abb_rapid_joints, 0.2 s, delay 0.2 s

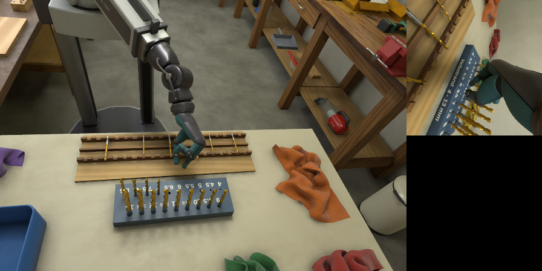R joints -30 73 12 -36 -29 -21, 614 239 894, 55 -48 -68, 54 83 -16, 0, tips 20 37 122, 21 61 123, 6 29 74, -9 26 81, -17 28 71. Torso joints 705. Base. Camera 988 141 1468, -61 24 -75, 19 97 15
MoveAbsJ [-30.5,72.7,12.1,-36.1,-29.4,-21.4], vmax, fine, tool0;
g_MoveTo 0.0;
Set_thumb [20.1,37.0,122.4];
Set_index [21.4,61.2,122.5];
Set_middle [5.6,28.7,74.3];
Set_ring [-8.5,26.2,80.7];
Set_little [-16.8,28.2,71.0];
Set_torso [704.5];
Set_base [0.0,0.0,0.0];

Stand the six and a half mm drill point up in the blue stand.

MoveAbsJ [-27.8,76.8,21.2,-0.5,-39.7,-49.9], vmax, fine, tool0;
Set_thumb [19.9,36.7,122.5];
Set_index [21.4,60.7,122.8];
Set_middle [5.6,28.6,74.2];
Set_ring [-8.6,25.9,80.5];
Set_little [-16.5,28.3,71.5];
Set_base [-0.1,0.1,0.0];
